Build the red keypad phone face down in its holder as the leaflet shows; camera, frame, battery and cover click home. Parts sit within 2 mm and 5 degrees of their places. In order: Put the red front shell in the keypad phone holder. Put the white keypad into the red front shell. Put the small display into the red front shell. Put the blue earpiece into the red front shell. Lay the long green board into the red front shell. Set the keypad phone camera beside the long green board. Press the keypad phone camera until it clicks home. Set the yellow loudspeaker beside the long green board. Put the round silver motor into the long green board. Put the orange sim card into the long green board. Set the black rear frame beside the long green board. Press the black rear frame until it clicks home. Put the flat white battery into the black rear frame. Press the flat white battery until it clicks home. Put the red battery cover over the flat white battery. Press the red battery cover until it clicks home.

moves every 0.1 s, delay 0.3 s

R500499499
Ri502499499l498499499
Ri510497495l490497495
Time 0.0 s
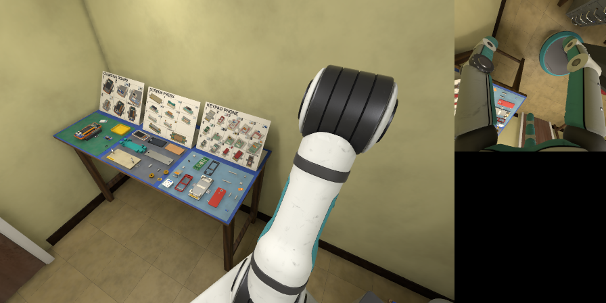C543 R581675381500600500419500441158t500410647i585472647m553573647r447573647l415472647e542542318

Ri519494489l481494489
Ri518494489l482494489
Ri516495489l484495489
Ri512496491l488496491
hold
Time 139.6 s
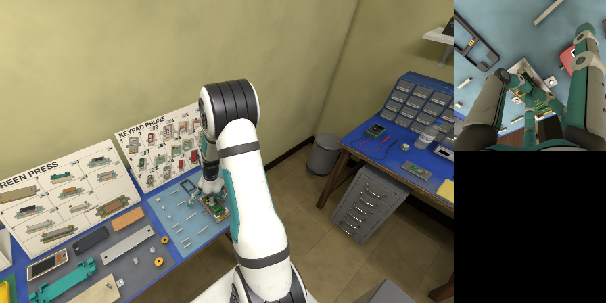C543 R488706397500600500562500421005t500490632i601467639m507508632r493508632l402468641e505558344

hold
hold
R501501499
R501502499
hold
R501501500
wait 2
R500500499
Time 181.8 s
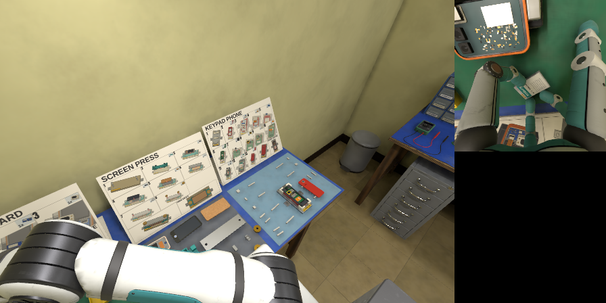C543 R362710286500600500408500539034t500475633i603467638m514521633r485521633l398467638e443585286

R501486500i495501503l500500499
R501491500i495502503m500496498
Rl501500500
Rl505501503
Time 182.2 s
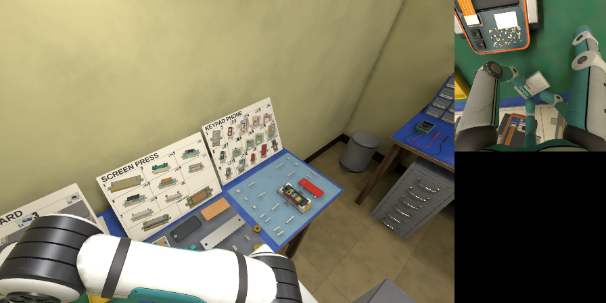C543 R362704286500600500408500539034t500475633i598468641m514521633r485521633l402468641e445581286

hold
hold
R506492507500498500500
R512485515500497500500
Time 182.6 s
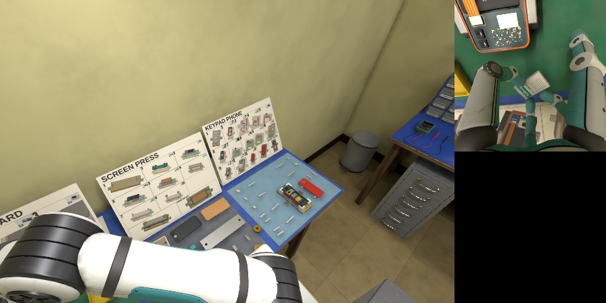C543 R362703286500600500408500539034t500475633i594470643m515521633r486521633l404469642e446580286

R526480527500495500500
R540479536500493500500i499500500r500496499
R550480539500492500500
R554484538500492499500
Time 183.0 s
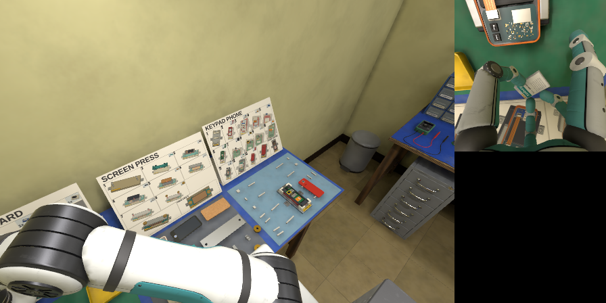C543 R366699291500600500407500536034t500475633i594470643m515520633r486521633l407469643e448577288

R556487537501492499500
R557490536501492499500
R559491535500492499500
R559492535500492499500
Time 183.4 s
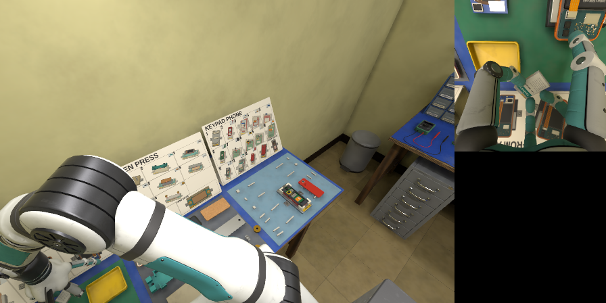C543 R387692307500600500403500525034t500475633i593470643m515520633r486520633l407469643e460561295

R559493534501492499500
R559495534501492499500
R560496533501492499500
R560496533501492499500m501497499r499496498
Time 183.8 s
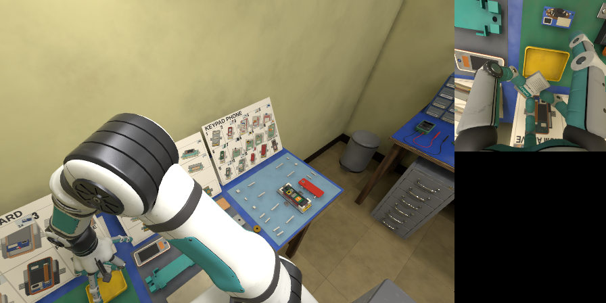C543 R412688322500600500401500513034t500475633i593470643m515520633r486520633l407469643e474550301

R560496533500492499500
R561497533500492499500
R561498532501492499500
R561498532501492499500
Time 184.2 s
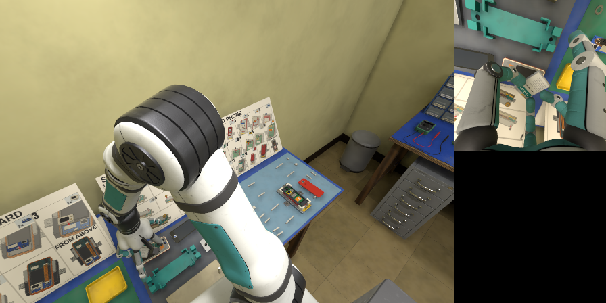C543 R437687337500600501400500501034t500475633i593470643m515520633r485520633l407469643e488543305

R561499532501492499500
R561500532501492499500
R561500531501492499500
R562500531501492499500
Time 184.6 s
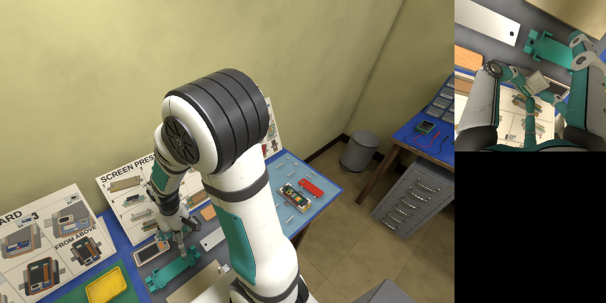C543 R463686350500600500401500488034t500475633i593470643m515520633r485520633l407469643e500539308

R562501531501492499500
R562502531501492498500
R562503531501492498500
R562503530501492498500
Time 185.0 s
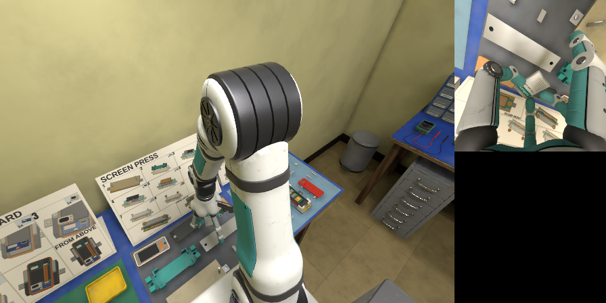C543 R489686363500600501403500476034t500475633i593470643m515520633r485520633l407469643e510538311

R563503530501492499500
R563505529500492499500
R563506528500492498500
R563507528501492498500
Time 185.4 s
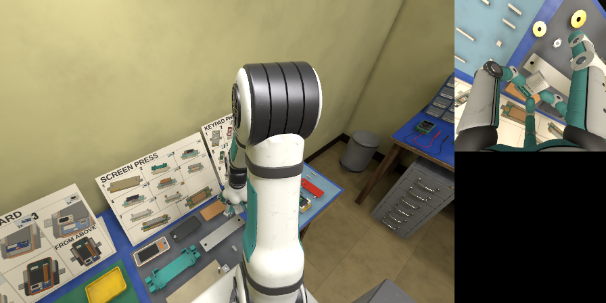C543 R516688376500600502406501465034t500475633i593470643m515520633r485520633l407469643e519540318

R563508527501492498500
R564509526500492499500
R564512524500492499500
R562514521501492498500
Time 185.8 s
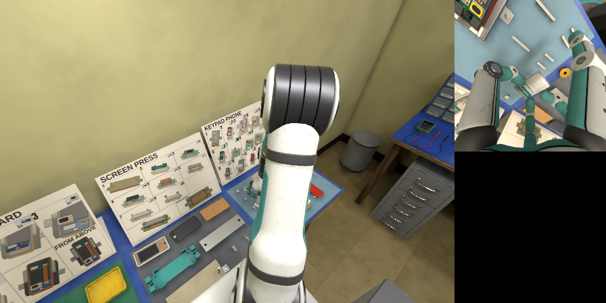C543 R543691387501600502411501453034t500475633i593470643m515520633r485520633l407469643e530544327

R553516515501493498500
R543516510501494499500
R529514504501496499500
R517510501501498499500
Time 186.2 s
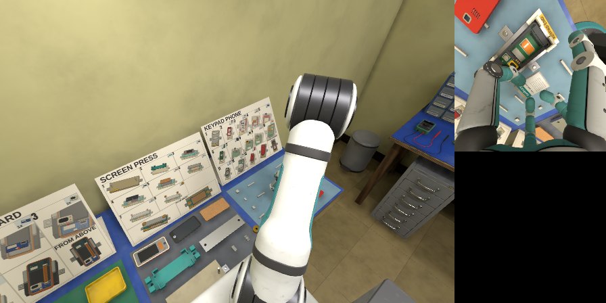C543 R569696397501600502418502443034t500475633i593470643m515520633r485520633l407469643e543553336

R507507499500499499500
R501506499
hold
hold
